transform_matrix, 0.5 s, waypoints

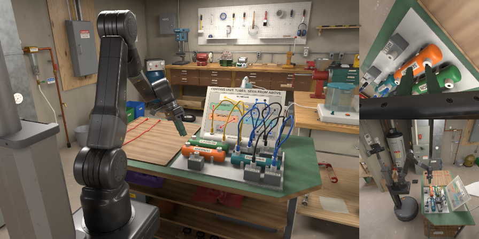R 519 -69 1013, -1 -42 -91, 64 69 -33, 21. Base. Camera -432 -467 1445, 86 37 -33, 39 -92 -2
matrix: -0.765 0.644 -0.012 0.519 0.588 0.691 -0.421 -0.069 -0.263 -0.329 -0.907 1.013; gripper: 0.021
base: 0.000 0.000 0.000

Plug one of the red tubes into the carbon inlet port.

matrix: -0.856 0.336 -0.394 0.516 0.424 0.891 -0.162 0.102 0.296 -0.306 -0.905 0.997
